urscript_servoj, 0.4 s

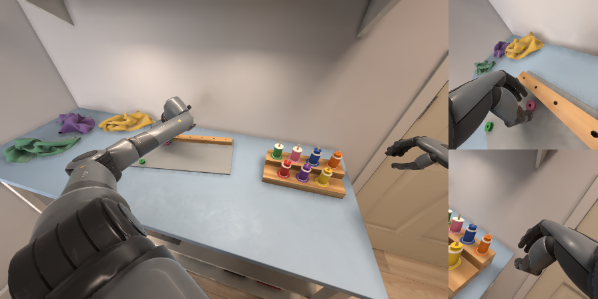R joints 52 35 -28 78 74 -47 -8, 758 -81 180, 23 44 -87, 71 53 46, 23, tips 17 27 123, 25 66 125, 6 66 125, -14 67 121. L joints 9 70 -8 77 33 -94 101, 445 715 44, -1 2 -100, 31 -95 -2, 31, tips 17 -24 123, 26 -72 125, 6 -71 125, -13 -40 66. Torso joints 583. Base. Head 41 40. Camera 114 56 548, 58 50 -64, 66 -75 0
servoj([0.9113, 0.6162, -0.4817, 1.3623, 1.2891, -0.8278, -0.1388]) # right
rq_move(195) # right
set_thumb([0.017, 0.027, 0.123]) # right
set_index([0.025, 0.066, 0.125]) # right
set_middle([0.006, 0.066, 0.125]) # right
set_ring([-0.014, 0.067, 0.121]) # right
servoj([0.1606, 1.2153, -0.1473, 1.3449, 0.5715, -1.6445, 1.7689]) # left
rq_move(172) # left
set_thumb([0.017, -0.024, 0.123]) # left
set_index([0.026, -0.072, 0.125]) # left
set_middle([0.006, -0.071, 0.125]) # left
set_ring([-0.013, -0.040, 0.066]) # left
set_torso([0.583])
set_base([0.000, 0.000, 0.0000])
set_head([0.7152, 0.6970])

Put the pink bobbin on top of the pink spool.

set_ring([-0.015, 0.067, 0.121]) # right
servoj([0.1585, 1.1891, -0.1717, 1.3331, 0.5413, -1.6191, 1.7930]) # left
rq_move(176) # left
set_thumb([0.017, -0.023, 0.123]) # left
set_index([0.026, -0.069, 0.125]) # left
set_middle([0.006, -0.070, 0.125]) # left
set_ring([-0.013, -0.041, 0.067]) # left
set_base([0.000, 0.000, 0.0003])
set_head([0.7141, 0.6972])
